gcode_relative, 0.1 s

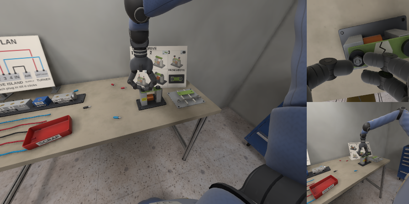R 623 -86 120, 0 1 -100, -21 -98 -1, 12, tips 0 -18 159, 15 17 160, -15 16 160. Base. Head -14 40. Camera 137 -24 434, 74 -18 -64, -24 -97 0

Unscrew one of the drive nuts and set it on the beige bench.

G91 G1 X0.6 Y1.3 Z-0.1 A0.0 B0.1 C-10.6 S12.6
